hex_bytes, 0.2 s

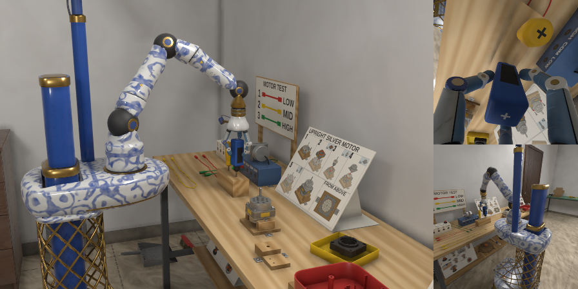R 84 482 1759, -2 100 0, 95 2 30, 49, tips 0 -29 147, 29 17 147, -30 17 146. Base. Camera 656, 0 25 97, 100 0 0

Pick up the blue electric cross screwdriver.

800800800800800800CE18008B87B17257857948E277A798800800800
